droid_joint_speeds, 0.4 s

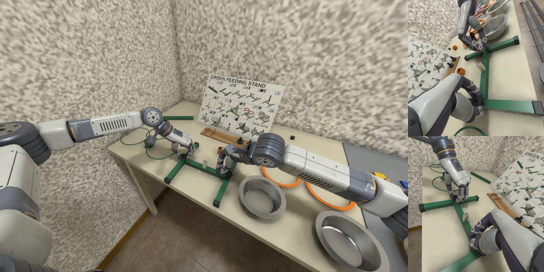R joints 72 31 -76 114 59 -63 60, 484 43 913, -17 30 -94, 87 49 0, 0, tips 15 37 124, 24 51 126, 6 51 126, -10 40 66, -22 39 60. L joints 90 59 -97 100 111 -53 -40, 531 214 892, 0 1 -100, -32 95 1, 20, tips 16 -28 124, 23 -62 125, 7 -63 125, -10 -43 56, -22 -42 51. Torso joints 629. Base. Head 14 39. Camera 132 21 1352, 76 19 -62, 24 -97 0

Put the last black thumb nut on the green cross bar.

[-0.01, 0.00, 0.00, 0.00, -0.01, 0.00, 0.00, 1.00, 0.000, 0.011, 0.000, -0.002, -0.004, -0.002, 0.000, -0.004, -0.002, 0.000, 0.000, 0.000, 0.000, 0.000, 0.000, -0.18, -0.54, 0.28, -0.81, 0.47, -1.27, -1.88, 0.96, 0.000, 0.000, 0.000, 0.000, 0.000, 0.000, 0.000, 0.000, 0.000, 0.000, 0.000, 0.000, 0.000, 0.000, 0.000, 0.002, 0.000, 0.000, 0.000, 0.00, 0.00]
